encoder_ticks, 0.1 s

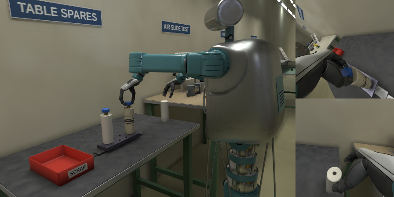R joints 51 50 -42 108 -144 72 -98, 587 -258 188, 22 38 -90, 87 -49 0, 80, tips 15 -1 124, 21 94 125, 4 94 125. L joints 101 18 -98 80 64 -105 125, 581 163 217, 0 -1 -100, -41 -91 1, 31, tips 15 -23 124, 22 -69 125, 3 -69 125. Torso joints 291. Camera -267 1068 472, 60 -77 -19, -79 -61 -5
2633,2612,1566,3277,408,2872,929,80,15,-1,124,21,94,125,4,94,125,3198,2249,935,2954,2780,848,3467,31,15,-23,124,22,-69,125,3,-69,125,291

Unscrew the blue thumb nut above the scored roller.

2634,2612,1566,3278,408,2873,929,80,15,0,125,21,94,125,4,94,125,3208,2188,907,2839,2857,803,3579,17,16,-26,124,21,-67,125,3,-69,125,290
